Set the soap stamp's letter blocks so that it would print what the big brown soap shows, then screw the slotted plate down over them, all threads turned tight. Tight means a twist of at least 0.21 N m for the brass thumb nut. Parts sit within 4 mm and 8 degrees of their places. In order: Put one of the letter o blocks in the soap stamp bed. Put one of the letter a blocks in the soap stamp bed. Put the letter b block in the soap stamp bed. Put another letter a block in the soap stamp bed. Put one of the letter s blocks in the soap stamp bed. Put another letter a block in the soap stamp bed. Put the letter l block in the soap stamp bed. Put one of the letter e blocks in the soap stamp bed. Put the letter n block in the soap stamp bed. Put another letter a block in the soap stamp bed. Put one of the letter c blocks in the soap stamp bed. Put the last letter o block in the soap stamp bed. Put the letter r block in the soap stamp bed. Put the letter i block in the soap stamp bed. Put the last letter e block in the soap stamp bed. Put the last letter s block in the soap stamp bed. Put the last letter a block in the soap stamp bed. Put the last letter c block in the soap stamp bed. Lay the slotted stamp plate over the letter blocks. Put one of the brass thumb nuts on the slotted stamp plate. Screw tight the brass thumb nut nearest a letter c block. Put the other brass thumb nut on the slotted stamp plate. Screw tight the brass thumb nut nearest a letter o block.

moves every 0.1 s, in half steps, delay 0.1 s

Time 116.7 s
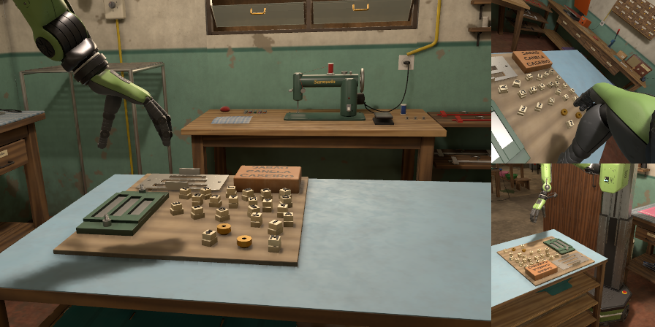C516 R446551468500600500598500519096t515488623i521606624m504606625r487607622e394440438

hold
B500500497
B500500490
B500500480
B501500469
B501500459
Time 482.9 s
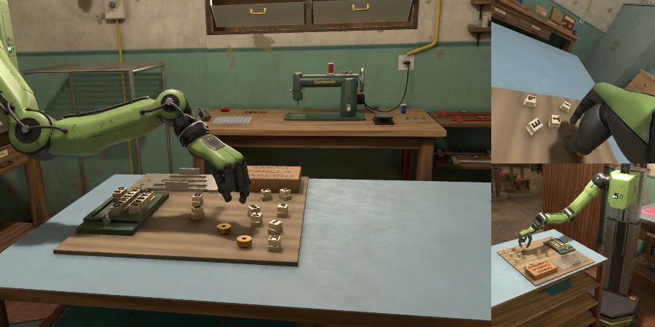C516 R499585476518598502576487437013t515527624i515566625m506544574r490540566e397549489

R584502454502498492500
R558514467502496494500
R533528480500494496500
R514526489
hold
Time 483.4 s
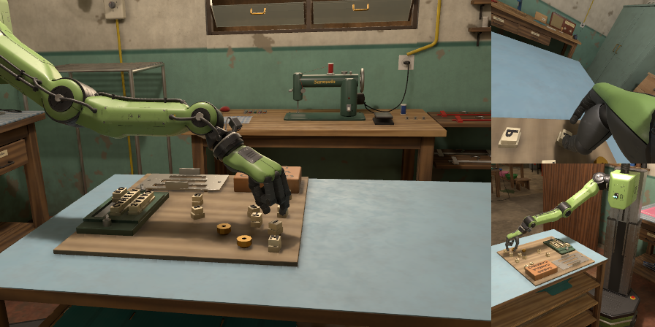C516 R513589469522598504578485439013t515527624i515566625m506544574r490540566e411535494

hold
hold
hold
hold
R500510498514514497500
R500520496524526495500
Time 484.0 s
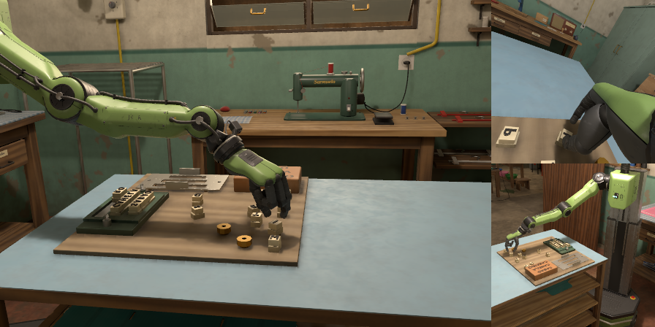C516 R513590469522597505577485438013t515527624i515566625m506544574r490540566e411535494

R500524498520520497500
R500524500508506498500
R498516500
hold
hold
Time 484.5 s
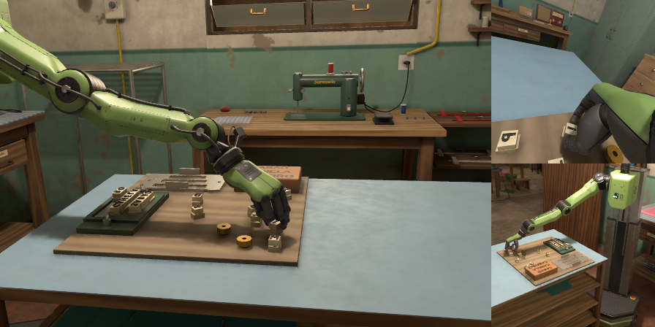C516 R513595469526596513569491428013t515527624i515566625m506544574r490540566e413532495

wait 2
Rt500505500i500496500
hold
Ri500496500
Rt500501500i500499500
Rt500502499i500498499m500500499r500500499
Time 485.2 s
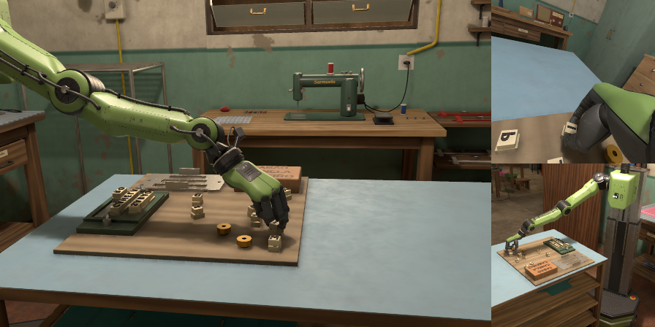C516 R513595469526596513569491428008t515531625i515564626m506544574r490540566e413532495

Rt500503499i500496499m500500498r500500498
Rm500500497
Rr500500498
hold
Ri500498499
hold
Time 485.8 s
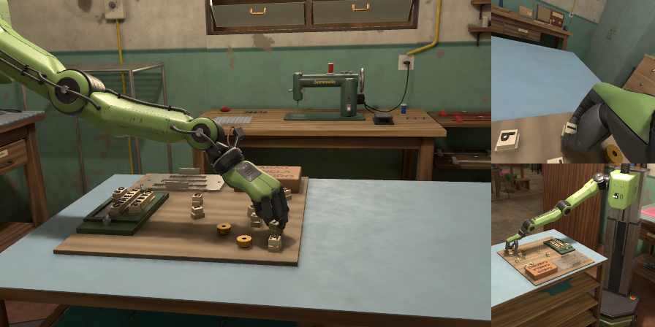C516 R513595469526596513569491428008t515530624i515563625m506544571r490540563e413532495

R500486500500502500500
R500464500500504500500
R492450504500508500500
R475450513500510500500
R457458520500510500500
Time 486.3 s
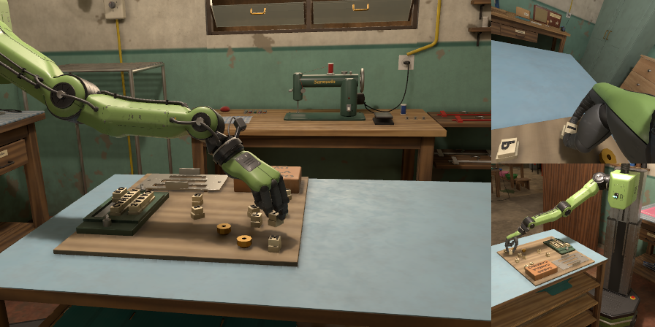C516 R511587469526596512566491426008t515531624i515563625m506544571r490540563e407539492

R437474529500508500500
R422490538500506500500
R410502544500504500500
R404504547
R424522538500498502500
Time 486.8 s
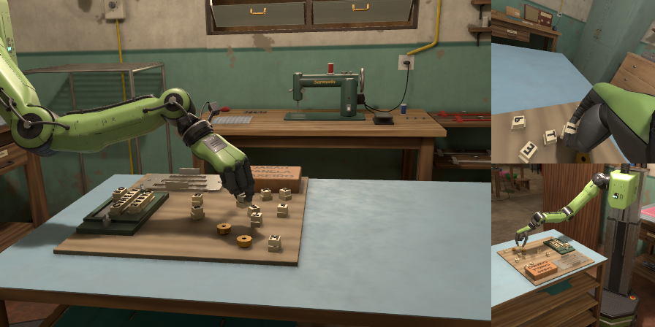C516 R492583478527596510562491422008t515531624i515563625m506544571r490540563e387554484

R457548522502494502500
R486560511502492500500
R498554504500492500500
R500534502
R500514502500498500500
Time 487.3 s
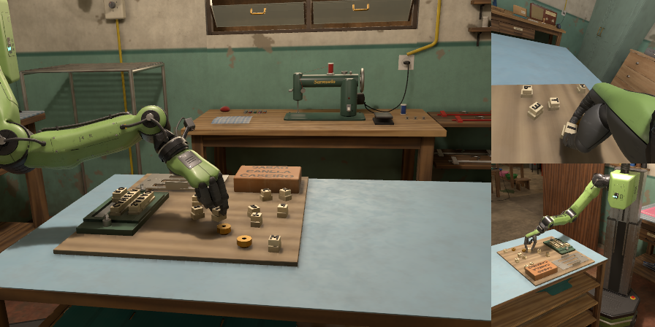C516 R483594482526596512566491425008t515531624i515563625m506544571r490540563e380558484

hold
hold
Ri500498500m500500499
Rt500502500i500499500
Rt500499500i500500499m500500501
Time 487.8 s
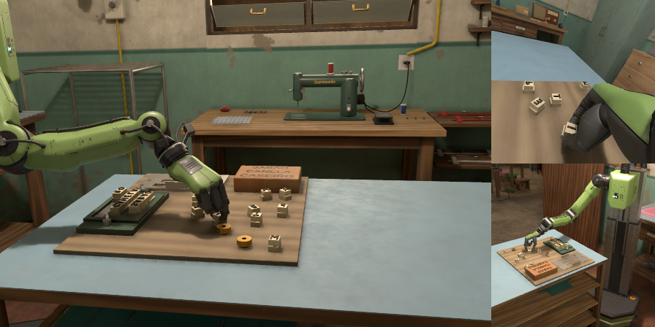C516 R483595482526596512566491425008t515531624i515563625m506544570r490540563e380558484

Rt500498500i500502500m500500501
Rt500497500i500503500
hold
Rt500497500m500500501r500500501
Ri500502500m500500502r500500502
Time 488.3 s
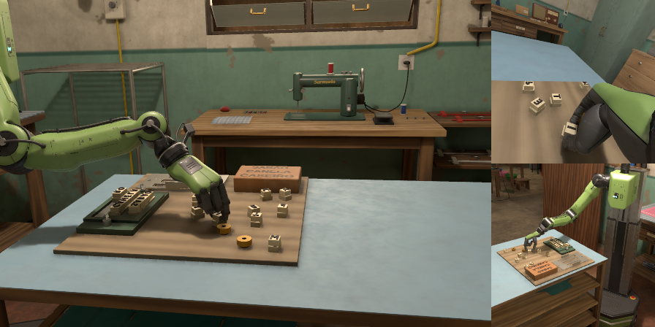C516 R483595482526596512566491425014t515526624i515567625m506544573r490540564e380558484

hold
Rr500500502
Rm500500501
R500494500
R500488500
R502482502492496510500
R504480504485486525500
R508482506476474535500
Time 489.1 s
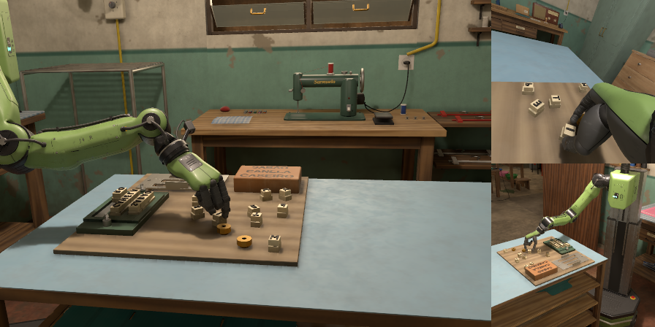C516 R483592482521597509568492427015t515526624i515568625m507544574r490540566e384557486

R508490506472460541500
R506496504478464533500
R502498502
hold
hold
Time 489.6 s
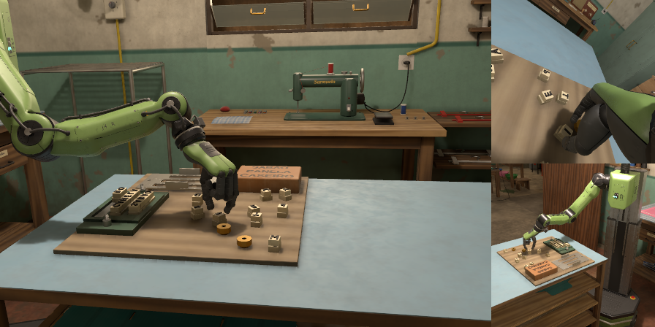C516 R484591482496600494584500446015t515526624i515568625m507544574r490540566e392553490

R500500500498496500500
R502500502486476507500
R502502506475454511500
R500502508469444512500
R498502506466442510500
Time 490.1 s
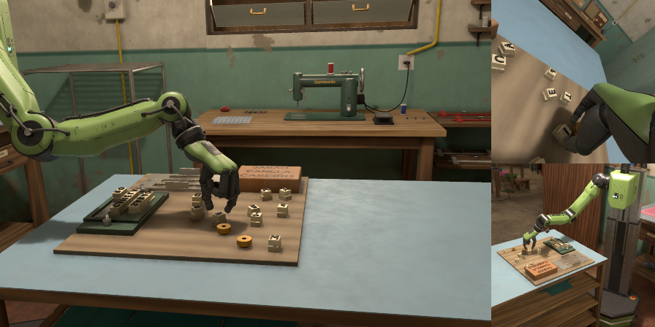C516 R484591482494598481594500466015t515526624i515568625m507544574r490540566e391554491

R496502506466442506500
R496504508464444502500
R496506506464444498500
R494506506462446494500
R492508504461446490500
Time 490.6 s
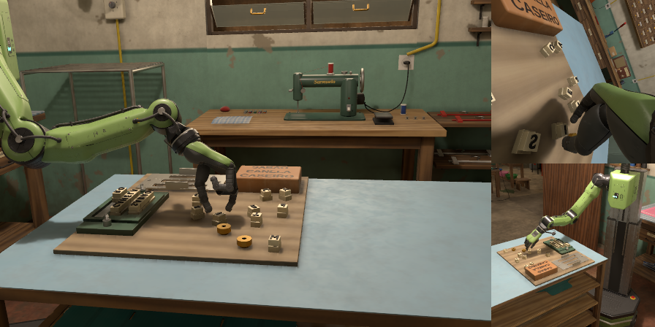C516 R484591482510586450598500518015t515526624i515568625m507544574r490540566e383559489

R492510502463450488500
R494520502471462489500
R496524502484474491500
R498518502492488494500
hold
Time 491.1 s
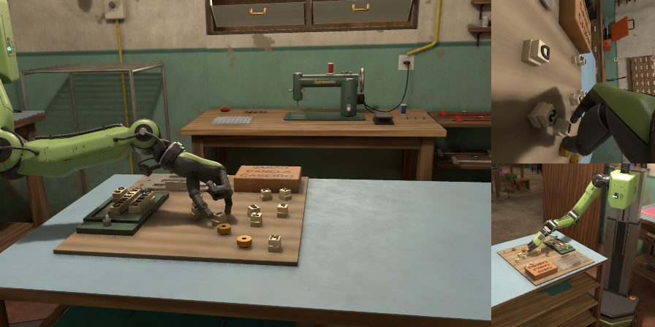C516 R483595483537569438586500551015t515526624i515568625m507544574r490540566e374562486

R500502500500500500500
hold
Rt500504500i500497500
Rt500505500
Rt500505500i500496500
Rt500504500i500496500
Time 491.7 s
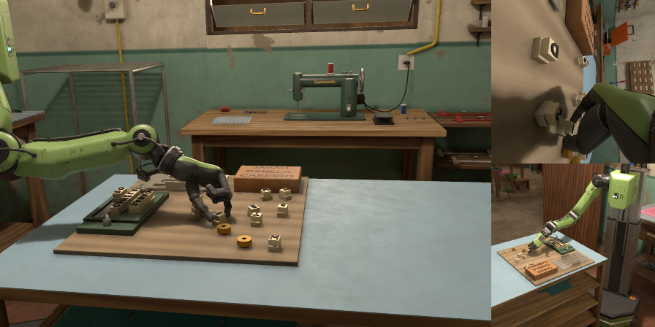C516 R483595482538569438586500552010t515530624i516565625m507544574r490540566e374562486

Rt500504500i500496500
Rt500502499i500498499
Rm500500498r500500498
Rm500500497
Rt500504500i500497500r500500498
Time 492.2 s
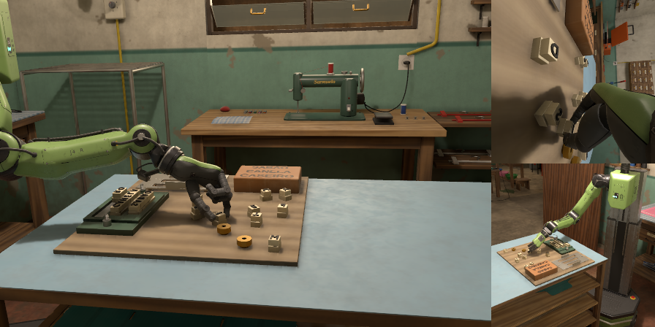C516 R483595482537569438586500552009t515531624i515564625m507544573r490540565e374562486

Rr500500498
hold
R500498500502504502500
R504498500516522507500
R508498500531540515500
